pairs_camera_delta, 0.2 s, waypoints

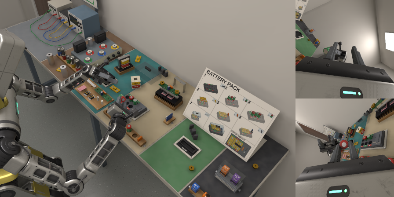R -124 10 1328, 2 -62 79, 68 59 44, 24. L -176 -92 1353, 68 27 -69, -59 -36 -72, 44. Base. Camera 1186, 1 -70 -71

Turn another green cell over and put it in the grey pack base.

R: position x=-6 y=-20 z=-11 rotation rx=+9.0 ry=-2.3 rz=+0.5 grip=-24 | L: position x=+0 y=+0 z=+0
